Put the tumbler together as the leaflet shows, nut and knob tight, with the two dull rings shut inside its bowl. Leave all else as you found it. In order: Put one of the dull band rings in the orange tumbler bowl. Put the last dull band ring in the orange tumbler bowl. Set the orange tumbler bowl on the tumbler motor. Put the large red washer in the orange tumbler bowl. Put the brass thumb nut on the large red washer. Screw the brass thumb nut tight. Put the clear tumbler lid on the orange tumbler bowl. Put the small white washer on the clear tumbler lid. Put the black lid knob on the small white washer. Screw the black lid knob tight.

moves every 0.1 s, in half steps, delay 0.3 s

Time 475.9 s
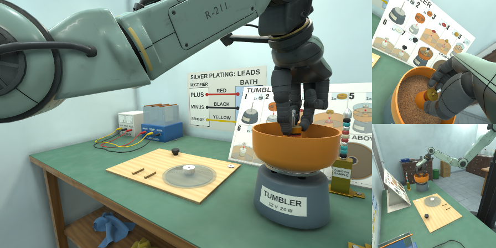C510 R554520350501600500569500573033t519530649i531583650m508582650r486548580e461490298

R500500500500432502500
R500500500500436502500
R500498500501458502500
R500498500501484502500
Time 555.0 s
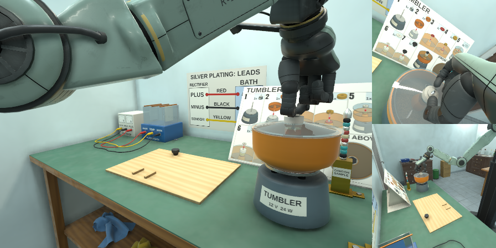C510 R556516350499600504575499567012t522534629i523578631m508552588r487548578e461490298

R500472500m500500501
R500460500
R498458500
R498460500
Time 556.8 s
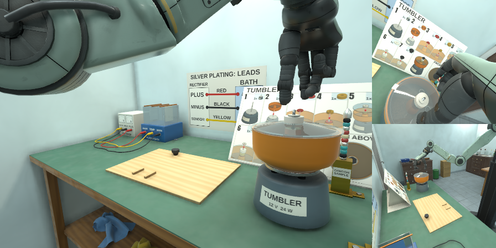C510 R556504350499600504575499567101t521494649i527621650m507607650r487548579e465487299

hold
R480506524506494485500t499506501i500495501m500497500
R458512548512488468500t500510501i500492501m500492500
R440518564516484461500t500512501i500489501m500489500
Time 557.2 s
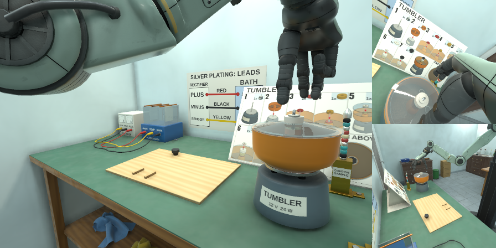C510 R556504350499600504575499567115t520488648i530625649m508625650r487548579e465487299

R433520574521482456500t500511500i500490500m500489500
R427526581523480456500t500511500i501490500m500489500
R426532585525478457500t500511500i501490500m500489500
R425536589524476460500t500511500i500490500m500489500
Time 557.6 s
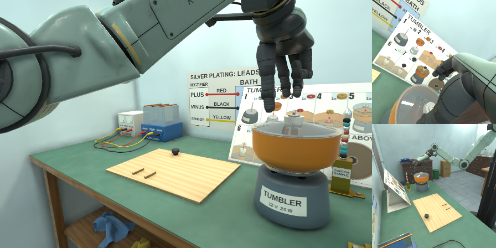C510 R547507361522597514565475572098t520499649i530615650m508616650r487548580e446500298

R425538591522474466500t500511500i500490500m500489500
R426538593515474481500t500511500i500490500m500489500
R430538594505476495500t500510500i500489500m500489500
R432538595494476507500t500509500i500489500m500489500
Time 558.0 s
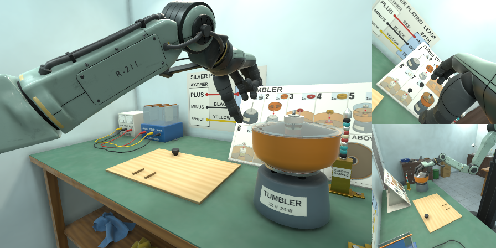C510 R532513381546582535540446574072t520512649i531602650m508603650r487548580e426509294

R434540595486476515500t500509500i500493500m500494500
R436540596479476520500t500502500i500494500m500494500
R436540598475476521500t500502500i500496500m500496500
R436542598470476522500m500498500
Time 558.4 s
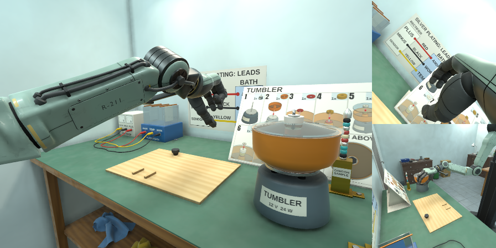C510 R516521402540581543525445580046t520524649i531589650m508589650r487548580e426508300

R438544594468478523500t500505499i500496499m500497499r500500498
R448536580468480521500t500502500i500499500m500499500r500500501
R456530565471484518500r500500501
R461526559472486516500i500501500r500500501
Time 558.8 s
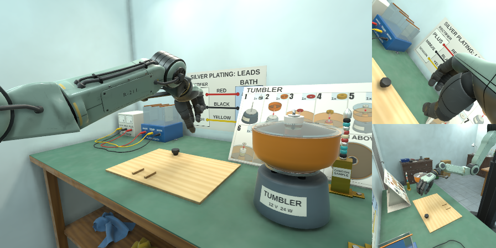C510 R501532423519593530516467593039t520527649i531584650m508585650r487548580e434499317

R467522552474488512500
R475516543479492509500
R483512527486494507500
R494502509
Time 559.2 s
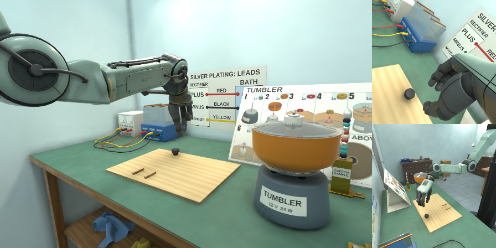C510 R491539437504600509508491599036t520528649i531583650m508584650r487548580e441485335

R498498500
hold
hold
R500502502
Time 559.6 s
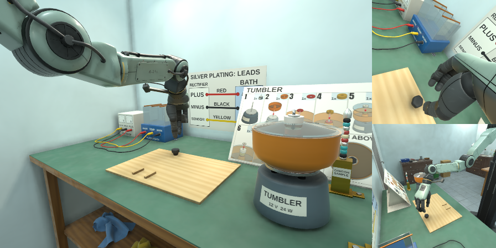C510 R488541442500600500504500600036t520528649i531583650m508584650r487548580e443479340

hold
R500502500
R497520497
R494542499
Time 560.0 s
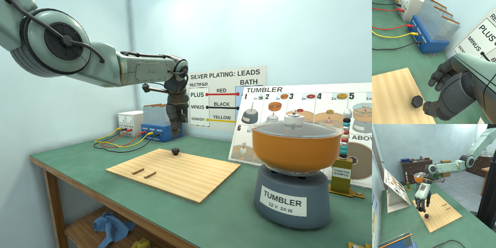C510 R488541442500600500504500600036t520528649i531583650m508584650r487548580e443479340

R494554501
R496552501500500500500
R498546500
R500534500
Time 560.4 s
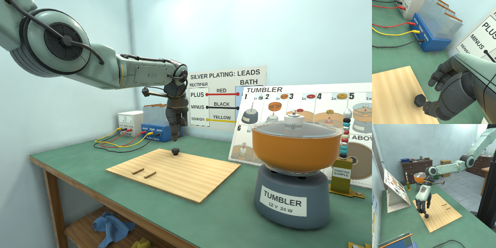C510 R487548441500600500504500600036t520528649i531583650m508584650r487548580e443479341

R500524498
R500516498
R500508500
hold
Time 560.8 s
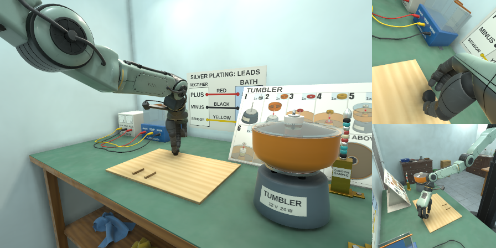C510 R487557441500600500504500600036t520528649i531583650m508584650r487548580e444476343

hold
hold
Rt500504500i500497500m500496500
Rt500505500i500495500m500494500
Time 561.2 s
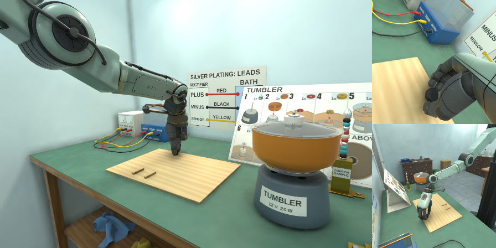C510 R487559441500600500504500600036t520528649i531583650m508584650r487548580e444476343

Rt500505500
Rt500505500i500495500m500494500
Rt500504500i500495500m500494500
Rt500499500i500495500m500499499
Ri500498500
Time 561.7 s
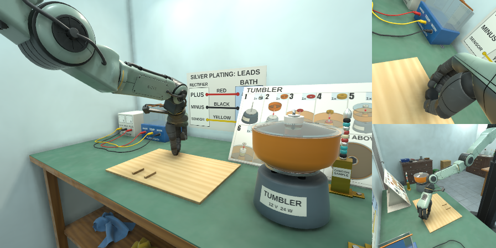C510 R487559441500600500504500600026t520533649i531578650m508578650r487548580e444476343

Rt500507498m500496498r500500499
Rt501513497i499498499m500494499r500500497
Rm500494499r500500496
R500498500i499497499
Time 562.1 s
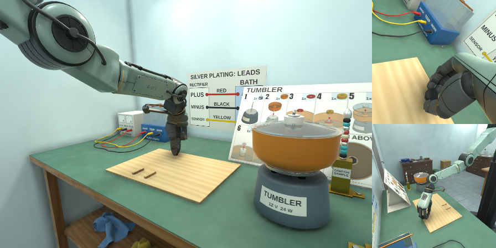C510 R487559441500600500504500600025t520532649i531575650m508577650r487548580e444476343

R500492500t500510498i499496499m500494498r500500496
R500482500
R500476500r500500497
R500470500r500501497
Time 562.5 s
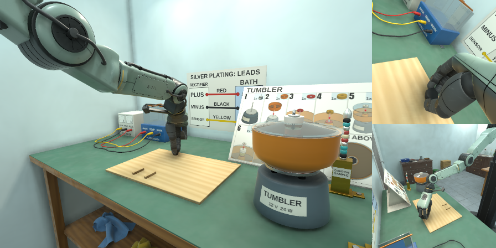C510 R487558441500600500504500600023t520534649i531576650m508577650r487548575e444476343

R500462500
R500464500i500496499r500501497
R500482500
Rt500509498m499493497r500501497
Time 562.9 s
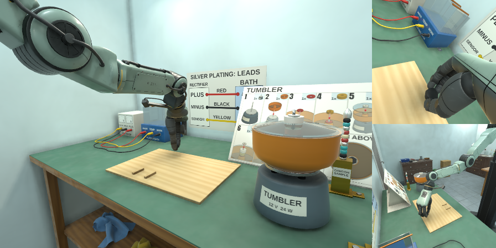C510 R487551441500600500504500600023t520534649i530576650m508577650r487549571e443479341

hold
hold
R518484476500494500500r500502499
R537468449500488500500
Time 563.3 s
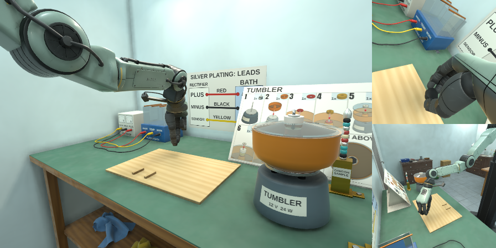C510 R487549441500600500504500600023t520534649i531576650m508576650r487550568e442479341

R553456426500482500500t500511498
R564448412502478500500t500512497i499495498m500493497
R570444406501478502500t500514496m500492497
R572442406500478502500
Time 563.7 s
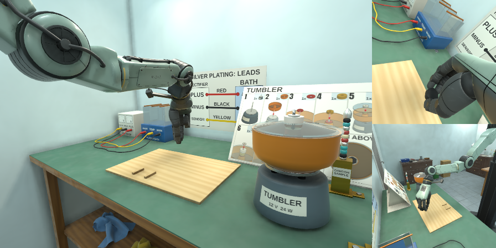C510 R494543432501600500496500600023t520534649i531575650m508576650r486552567e446482335

R572442406498480500500
R572440404500480500500t500513497
R571440402500480502500
R571442402498482501500
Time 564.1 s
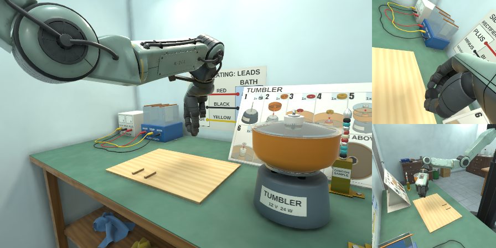C510 R509530411501600502480498598022t520534649i531575649m508576650r486552567e455482326

R572444404498484501500
R572444404500484502500
R573446402500486502500
R574450398500486500500
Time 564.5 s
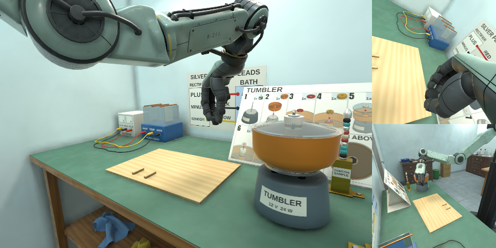C510 R525518390501600503466498594022t520534649i531575649m508576650r486552567e467476318

R576452399500486500500
R573456402498488501500
R566460411498492501500
R555468423500494500500
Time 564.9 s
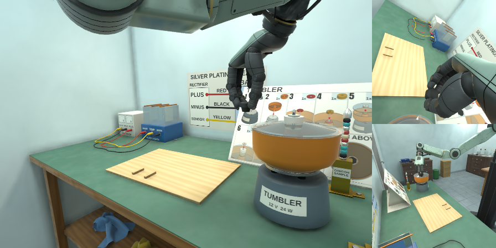C510 R541506368500600504456496590022t520534649i531575649m508576650r486552567e480464310

R537484449
R519500474498498500500
R509504490
hold
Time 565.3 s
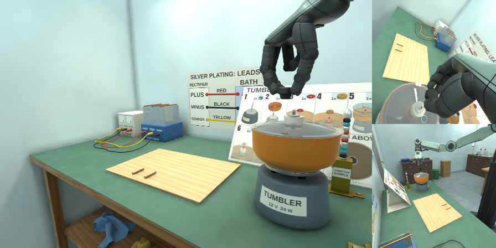C510 R553500352499600504452496587022t520534649i531575649m508576650r486552567e490450302

hold
hold
R498512500499500496500
R498524500
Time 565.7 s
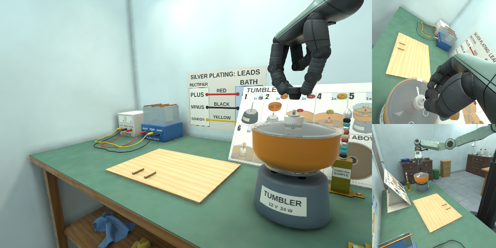C510 R554501350499600503451497587022t520534649i531575649m508576650r486552567e491447302

R498524500
R500516500
R500512500
R500510500500498498500
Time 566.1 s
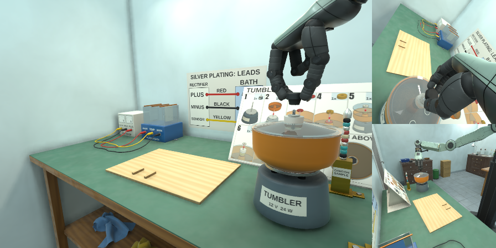C510 R554504350501600503451498587022t520534649i531575649m508576650r486552567e490450302

R500510500
R500510500500500500500
R500506500
hold
